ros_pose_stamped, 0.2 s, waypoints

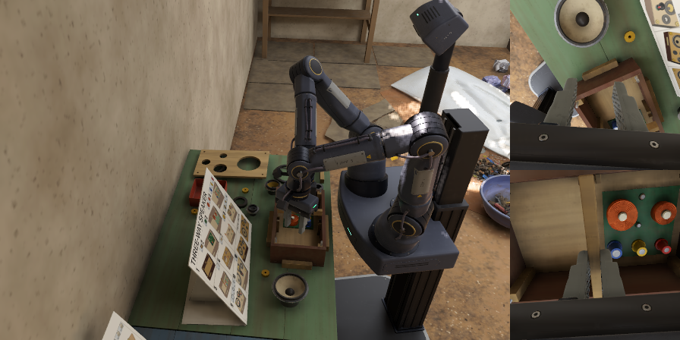R 342 -3 122, 0 0 -100, -22 -97 0, 11. L 413 211 262, 0 0 -100, 72 -70 0, 38. Base. Camera 655 1145 1209, -10 -78 -61, -99 13 1
right_pose: {position: {x: 0.3419, y: -0.0034, z: 0.1217}, orientation: {x: 0.994, y: -0.113, z: -0.001, w: 0.002}}
right_gripper: {position: 0.0108}
left_pose: {position: {x: 0.4134, y: 0.2115, z: 0.2619}, orientation: {x: 0.921, y: 0.389, z: 0.001, w: 0.000}}
left_gripper: {position: 0.0375}
base: {forward: 0.0000, left: 0.0000, turn_left: 0.000}

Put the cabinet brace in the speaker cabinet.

right_pose: {position: {x: 0.3418, y: -0.0041, z: 0.1216}, orientation: {x: 0.994, y: -0.114, z: -0.001, w: 0.000}}
right_gripper: {position: 0.0000}
left_pose: {position: {x: 0.4131, y: 0.2111, z: 0.2621}, orientation: {x: 0.921, y: 0.389, z: 0.001, w: 0.000}}
